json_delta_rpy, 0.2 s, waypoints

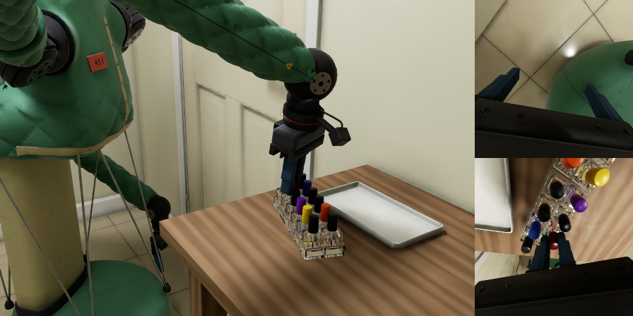R 709 -383 887, -13 5 -99, -37 -93 0, 15. L 192 238 243, 16 -1 -99, -21 -98 -2, 110. Camera 828 -1219 1282, -23 90 -38, 97 25 -1

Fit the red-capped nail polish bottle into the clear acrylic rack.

{"right": {"position": {"x": -0.2, "y": -0.2, "z": -5.9}, "rotation": {"roll": -0.1, "pitch": 0.2, "yaw": 0.0}, "grip": 0.00}, "left": {"position": {"x": 0.0, "y": 0.1, "z": -0.1}, "rotation": {"roll": -0.1, "pitch": 0.0, "yaw": 0.0}}}
